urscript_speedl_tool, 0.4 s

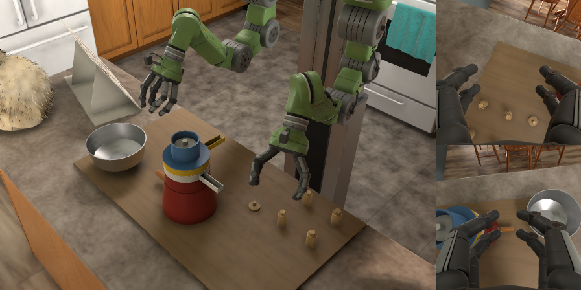R -199 770 1140, -41 80 -45, -66 9 75, 26, tips 19 -21 147, 18 21 147, -18 21 147, -18 -21 147. L 131 811 844, -29 77 -57, -89 0 45, 95, tips 19 56 146, 18 -55 147, -18 -56 147, -18 56 146. Base. Camera 1057, -1 63 78, 100 1 0

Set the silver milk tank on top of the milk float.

speedl(in_tool([-0.048, 0.234, 0.042, -0.20, 0.09, 0.45]), a=5) # right
rq_move(203) # right
set_thumb([0.000, 0.000, 0.000]) # right
set_index([0.000, 0.000, 0.000]) # right
set_middle([0.000, 0.000, 0.000]) # right
set_ring([0.000, 0.000, 0.000]) # right
speedl(in_tool([0.000, 0.000, 0.000, 0.00, 0.00, 0.00]), a=5) # left
rq_move(62) # left
set_thumb([0.000, 0.000, 0.000]) # left
set_index([0.000, 0.000, 0.000]) # left
set_middle([0.000, 0.000, 0.000]) # left
set_ring([0.000, 0.000, 0.000]) # left
set_base([0.000, 0.000, 0.000])
